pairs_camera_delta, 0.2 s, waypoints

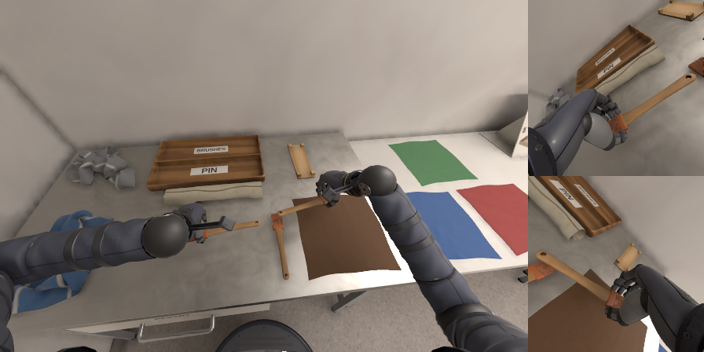R 195 70 650, 0 66 75, -32 -71 62, 31, tips 15 23 125, 21 69 125, 4 69 125, -12 69 122, -28 66 109. L -171 152 565, 0 66 75, 18 74 -65, 31, tips 15 -22 124, 21 -69 125, 4 -69 126, -12 -68 122, -27 -65 109. Base. Head 0 49. Camera 1477, 0 -66 -75

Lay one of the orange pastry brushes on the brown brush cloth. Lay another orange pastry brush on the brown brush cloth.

R: position x=+2 y=+1 z=-1 rotation rx=+0.0 ry=-0.1 rz=+0.1 grip=-15 thumb thumb_x=+1 thumb_y=+18 thumb_z=-4 index index_x=-1 index_y=-11 index_z=-2 middle middle_x=+0 middle_y=-3 middle_z=-1 ring ring_x=+0 ring_y=-3 ring_z=-1 little little_x=+0 little_y=+0 little_z=+0 | L: position x=+2 y=+0 z=+0 rotation rx=+0.1 ry=+0.1 rz=+0.1 grip=-15 thumb thumb_x=+0 thumb_y=-17 thumb_z=-4 index index_x=+0 index_y=+9 index_z=-2 middle middle_x=+0 middle_y=+5 middle_z=-2 ring ring_x=+0 ring_y=+4 ring_z=-1 little little_x=+0 little_y=+0 little_z=+0 | base forward=+0 left=+0 turn_left=-5.8
